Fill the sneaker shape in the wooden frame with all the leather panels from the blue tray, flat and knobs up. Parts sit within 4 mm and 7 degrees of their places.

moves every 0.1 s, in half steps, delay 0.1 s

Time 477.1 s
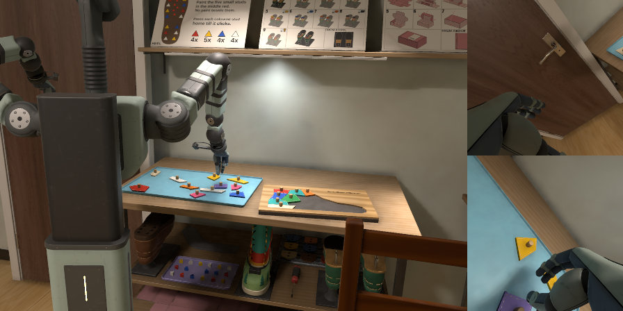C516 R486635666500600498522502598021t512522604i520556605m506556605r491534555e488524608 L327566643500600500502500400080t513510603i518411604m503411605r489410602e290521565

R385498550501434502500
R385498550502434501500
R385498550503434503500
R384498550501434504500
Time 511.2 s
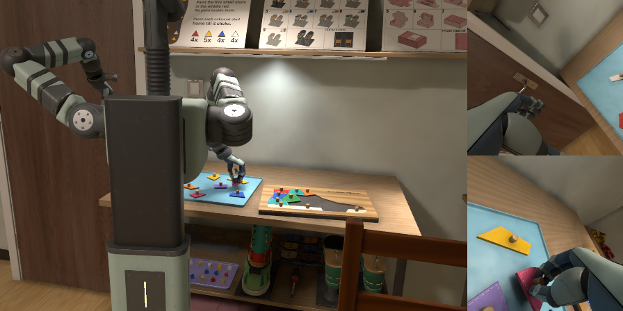C516 R506639654500600500595500530007t513531605i520552605m505549605r491534553e493536611 L381566644500600500493500400080t513510603i518411604m503411605r489410602e338521568

R507472496501496502500
R514466492500494500500
R532472482500488500500
R554482471500480500500
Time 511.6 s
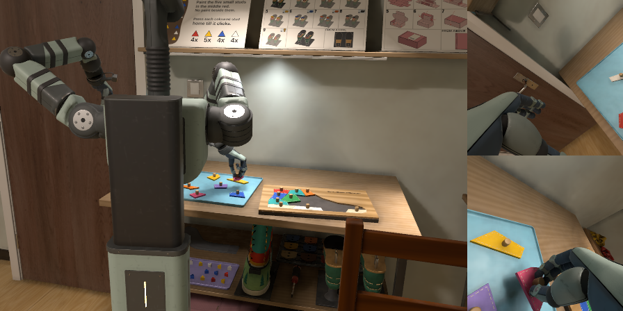C516 R507634654500600500595500532007t513531605i520552605m505549605r491534553e495531609 L381566643500600500493500400080t513510603i518411604m503411605r489410602e338521568

R575492458501472502500
R593498449501466502500
R602500444501462502500
R603500441500460500500
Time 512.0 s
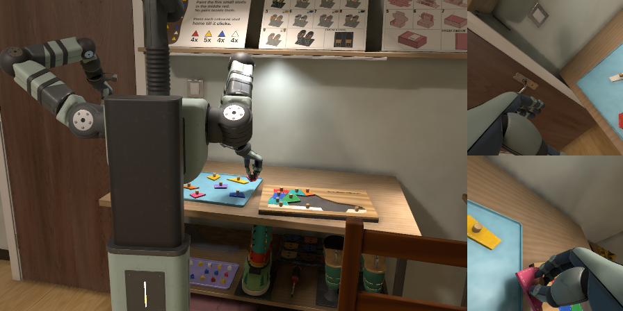C516 R525632644500600500584500554007t513531605i520552605m505549605r491534553e508523605 L381566643500600500493500400080t513510603i518411604m503411605r489410602e338521568

R603498439500460500500
R605498441501458502500
R605500441501458502500
R605500441501458502500
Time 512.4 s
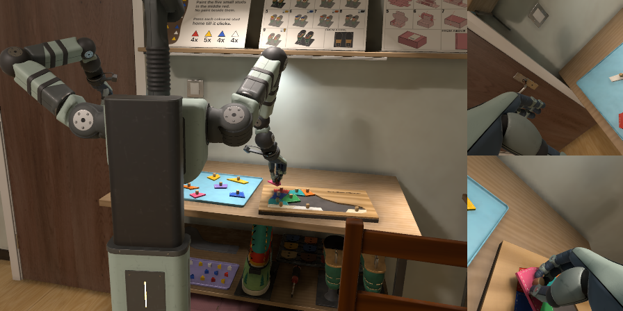C516 R548632631500600500564500577007t513531605i520552605m505549605r491534553e534518593 L381566644500600500493500400080t513510603i518411604m503411605r489410602e338521568

R604500443500458500500
R604500443502458499500
R604500443502458499500e547516429
R606500443502458499500e520514477
